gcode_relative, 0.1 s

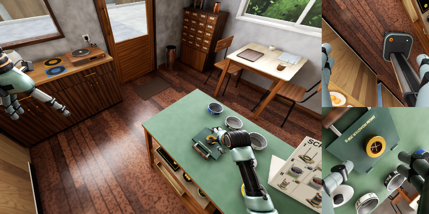R 506 -311 127, 49 -8 -86, 87 14 48, 69, tips 0 -44 146, 12 42 147, -12 42 147. L 411 362 472, 0 0 -100, 0 -100 0, 126, tips 0 75 145, 12 -74 147, -12 -74 147. Base. Camera 133 -1 782, 69 -1 -72, -2 -100 0

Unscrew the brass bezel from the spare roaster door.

T1 G91 G1 X2.6 Y-0.7 Z-2.9 A0.5 B2.0 C0.0 S69.6
T2 G91 G1 X-0.3 Y-0.2 Z0.1
